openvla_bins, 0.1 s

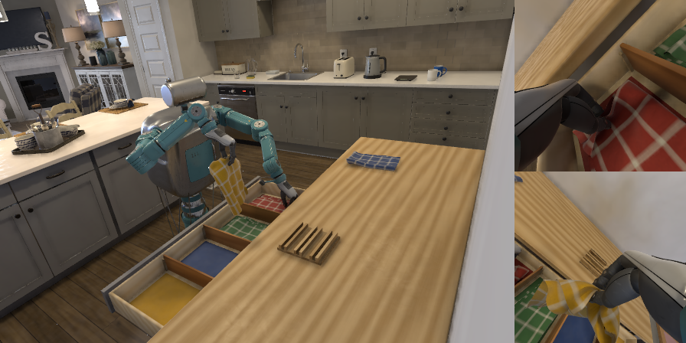R -106 -40 1280, 15 91 40, 81 12 -58, 2, tips 14 32 126, 22 47 124, 4 50 125. L 152 177 1586, 3 87 48, -81 -26 52, 0, tips 14 -36 125, 18 -51 126, 4 -51 126. Base. Camera 1616, -11 -90 -43

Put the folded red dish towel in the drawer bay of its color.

128 128 128 128 128 128 0 128 128 128 128 128 128 128 128 128 129 129 128 128 128 128 0 128 128 128 128 128 128 128 128 128 128 128 128
